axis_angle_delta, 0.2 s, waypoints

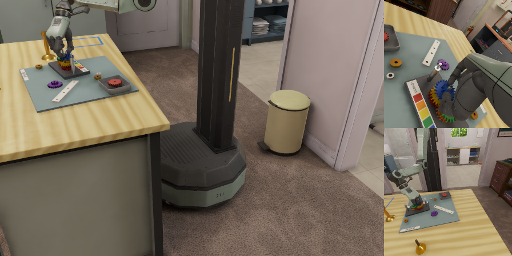R 597 -109 824, -5 5 -100, 70 72 0, 12, tips 22 34 129, 23 76 131, 8 54 76, -14 51 67. Base. Camera 823 1520 1418, -40 -75 -52, -89 45 2

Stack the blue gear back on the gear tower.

position: 0.0 0.0 -0.9; rotation: -0.53 -0.81 -0.27 0.1; gripper: 0.0; thumb: 0.1 0.9 -0.4; index: 0.1 -1.0 -0.4; middle: 0.0 0.0 0.0; ring: 0.0 0.0 0.0
base: 0.0 0.0 0.0
